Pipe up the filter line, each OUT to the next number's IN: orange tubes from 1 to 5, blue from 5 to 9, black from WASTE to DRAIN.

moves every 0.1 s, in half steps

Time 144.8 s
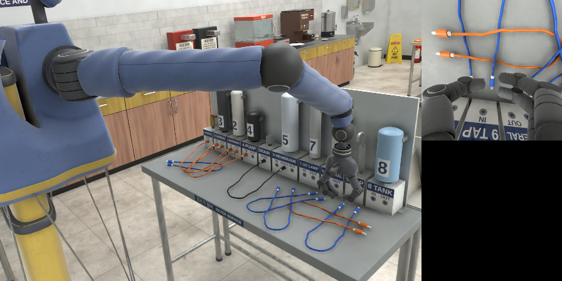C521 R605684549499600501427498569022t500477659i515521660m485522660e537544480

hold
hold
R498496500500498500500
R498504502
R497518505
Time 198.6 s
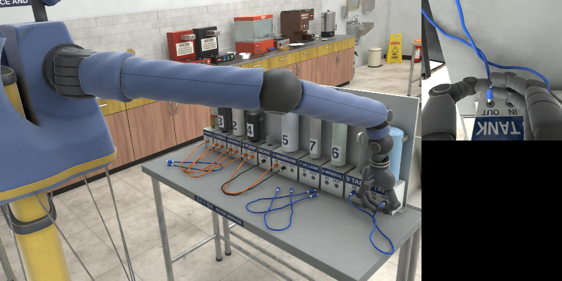C521 R632689532506600507440498580000t500486659i515505660m485511660e536559480

Rt500504498i500496498
hold
R498496502
hold
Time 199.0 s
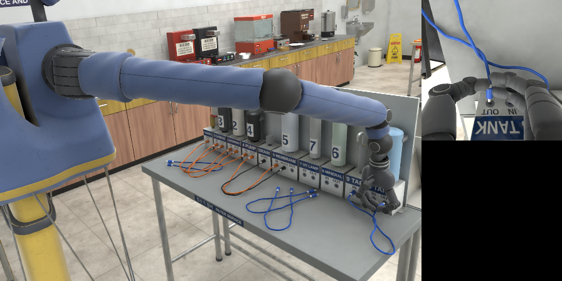C521 R632689532506600507440498580001t500485659i515505660m485511660e536559481

hold
hold
R501498504501496496500
R504500507505492493500
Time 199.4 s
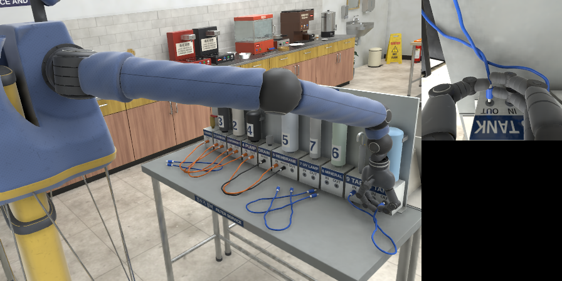C521 R633689533508599508438499579001t500485659i515505660m485511660e536559480

hold
hold
hold
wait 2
R498496500
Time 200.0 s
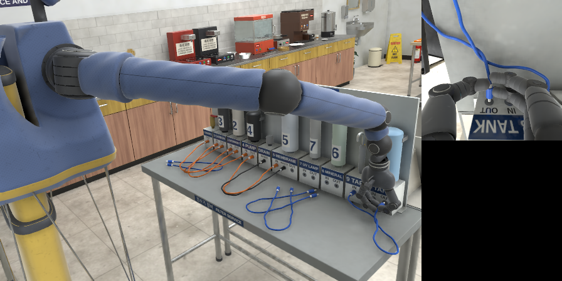C521 R633689533509599509437498578001t500485659i515505660m485511660e536559479

R498496502502500498500
R501498504
R503500503
R502498508
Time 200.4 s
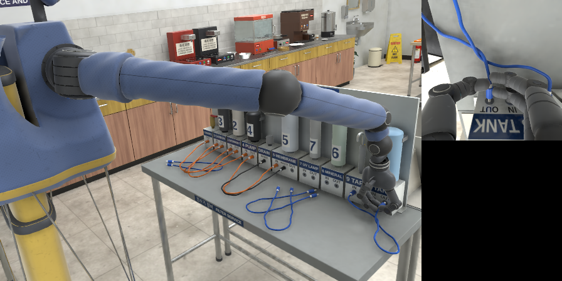C521 R635690534509599510437498578001t500485659i515505660m485511660e536560479

R501496506
Rt500505497
Rt500506496i500495497
Rt500507496i500494497m500495498
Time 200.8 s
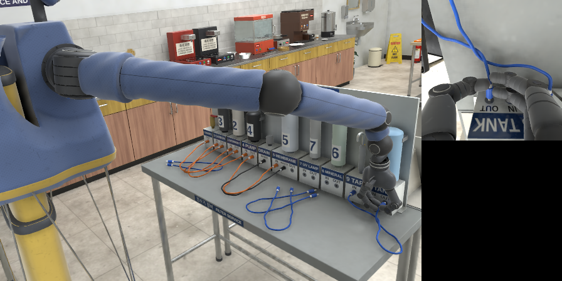C521 R635690534509599510437498578001t500485659i515505660m485511660e536560480

Rt500508495m500494497
Rt500509495i500493496m500493497
R498496502i500492496
hold
R501494506t500509495
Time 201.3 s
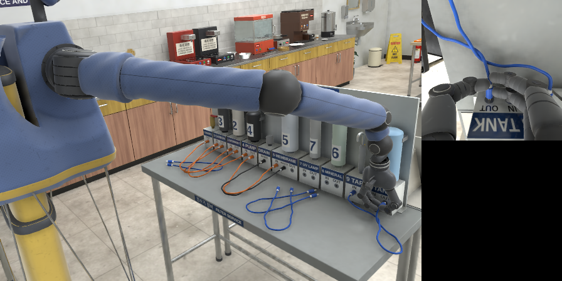C521 R635690535510599510437498578000t500486659i515504660m485511660e536560480

R504492507
R506492509
R506492511
R507492513
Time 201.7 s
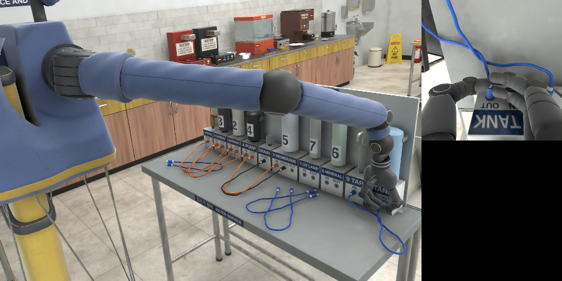C521 R636689535509599510437498578000t500486659i515504660m485511660e537560483

R507492515
R507494513
R509494514
Rt500510495
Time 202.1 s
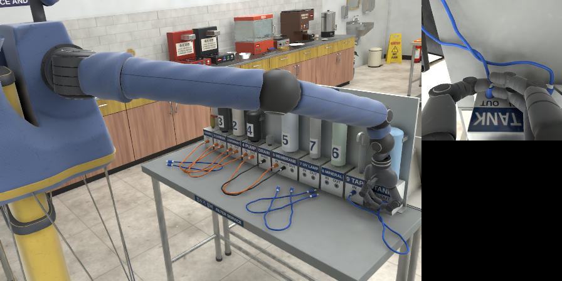C521 R637689536509599509438499578000t500486659i515504660m485511660e537561485

Rm500492496
hold
hold
R502494510t500508495i500495496m500494497
R497494505t500502497i500504498m500500498
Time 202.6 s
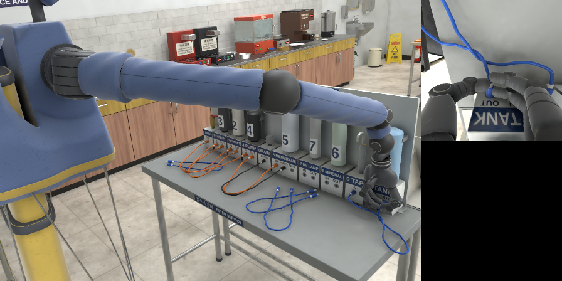C521 R637689536510599509438499578000t500486659i515504660m485511660e537561484

R495494505t500494499i500513500m500507500
R495492505t500492500i500516500m500510500
R495480503t500492500i500515501m500510501
R487468499t500494501i500508500m500505500
